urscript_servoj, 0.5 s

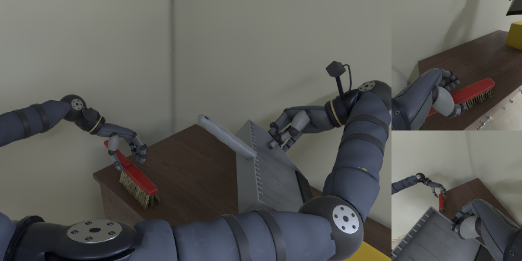R joints 67 73 -39 53 123 -106 -4, 459 -509 265, -36 72 -59, 93 30 -20, 0, tips 16 39 124, 21 53 125, 5 54 126, -12 50 121, -28 50 110. L joints 78 -4 -81 38 113 -56 -18, 614 -160 79, -36 -29 -89, -56 82 -4, 48, tips 14 -14 124, 22 -78 125, 4 -77 125, -13 -76 122, -28 -76 110. Torso joints 752. Camera -191 -337 694, 85 -1 -53, 1 -100 2
servoj([1.1628, 1.2799, -0.6881, 0.9250, 2.1481, -1.8504, -0.0691]) # right
rq_move(255) # right
set_thumb([0.016, 0.039, 0.124]) # right
set_index([0.021, 0.053, 0.125]) # right
set_middle([0.005, 0.054, 0.126]) # right
set_ring([-0.012, 0.050, 0.121]) # right
set_little([-0.028, 0.050, 0.110]) # right
servoj([1.3625, -0.0744, -1.4180, 0.6599, 1.9703, -0.9726, -0.3199]) # left
rq_move(128) # left
set_thumb([0.014, -0.014, 0.124]) # left
set_index([0.022, -0.078, 0.125]) # left
set_middle([0.004, -0.077, 0.125]) # left
set_ring([-0.013, -0.076, 0.122]) # left
set_little([-0.028, -0.076, 0.110]) # left
set_torso([0.752])

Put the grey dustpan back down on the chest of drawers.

servoj([1.3536, 1.0787, -0.7731, 0.8897, 1.8812, -1.9871, -0.2392]) # right
set_thumb([0.019, 0.076, 0.103]) # right
set_index([0.019, 0.032, 0.114]) # right
set_middle([0.004, 0.040, 0.119]) # right
set_ring([-0.012, 0.047, 0.119]) # right
servoj([1.4915, 0.1458, -1.4841, 1.1300, 1.9368, -0.9171, 0.0083]) # left
rq_move(45) # left
set_thumb([0.015, 0.000, 0.124]) # left
set_index([0.022, -0.094, 0.125]) # left
set_middle([0.004, -0.094, 0.125]) # left
set_ring([-0.013, -0.095, 0.122]) # left
set_little([-0.028, -0.096, 0.106]) # left
set_torso([0.750])
